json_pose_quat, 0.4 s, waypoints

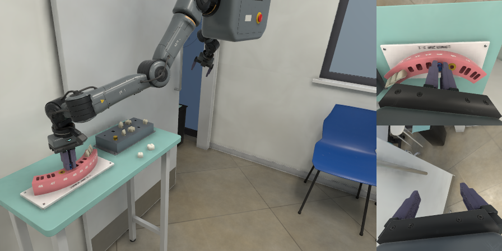R 360 -243 213, 51 -19 -84, -77 -54 -35, 94. L 120 777 79, 0 -1 -100, 3 100 -1, 11. Base. Camera -683 1121 618, 57 -70 -42, -76 -65 6
{"right": {"position": [0.360, -0.243, 0.213], "rotation": [0.048, -0.830, 0.480, -0.281], "gripper": 0.094}, "left": {"position": [0.120, 0.777, 0.079], "rotation": [0.002, 0.017, 1.000, -0.003], "gripper": 0.011}, "base": [0.000, 0.000, 0.000]}

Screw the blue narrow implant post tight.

{"left": {"position": [0.120, 0.777, 0.078], "rotation": [0.002, 0.437, 0.900, 0.000], "gripper": 0.000}}
